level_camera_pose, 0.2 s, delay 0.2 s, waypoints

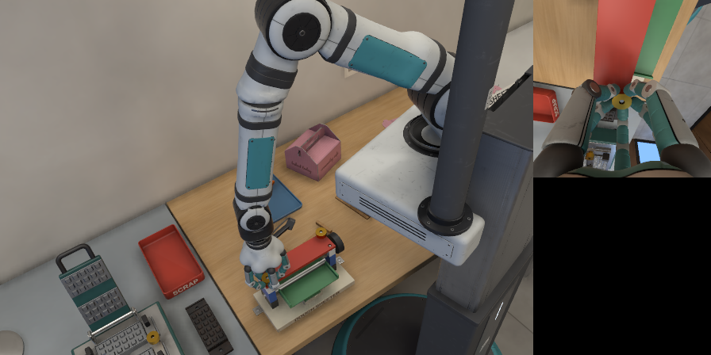R -123 940 633, 0 100 0, -18 0 -98, 23, tips 0 -19 147, 17 -7 146, 12 15 147, -11 17 147, -19 -6 147. Base. Camera 1846, -9 69 72, 99 13 0
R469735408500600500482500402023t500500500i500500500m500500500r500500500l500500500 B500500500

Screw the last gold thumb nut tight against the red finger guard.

R469735408500600500415500448009t500514493i484508490m487485489r509481488l518505489
